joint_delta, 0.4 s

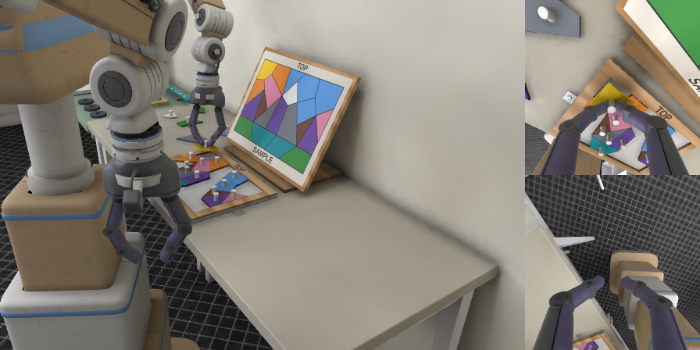R joints 96 60 -123 135 -67 -17 -20, 236 -342 155, 0 0 -100, -100 0 0, 23, tips 0 -20 146, 0 20 146. L joints 80 45 -124 108 -47 -13 -50, 285 283 57, -4 -12 -99, 95 -31 0, 7, tips 0 11 146, 0 -12 146. Torso joints 644. Base. Camera 343 -848 528, 7 89 -45, 100 -7 2

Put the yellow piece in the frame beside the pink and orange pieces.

Rt500500500i500500500 L493496500490506500495493t500497499i500505498 B500500500
